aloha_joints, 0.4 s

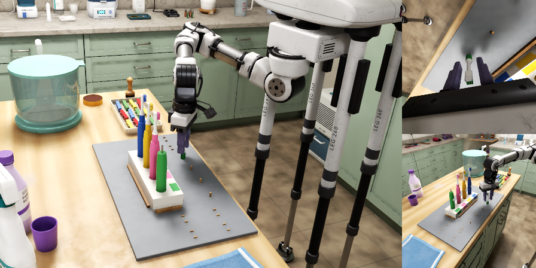R joints 76 103 -84 130 -76 86 -71, 596 -56 51, -1 1 -100, 81 59 0, 32. Torso joints 575. Camera 1312 873 692, -57 -68 -45, -78 62 6
[1.318, 1.795, -1.465, 2.267, -1.323, 1.507, -1.245, 0.29, 0.575]

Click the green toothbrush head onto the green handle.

[1.314, 1.770, -1.521, 2.282, -1.380, 1.477, -1.234, 0.29, 0.575]
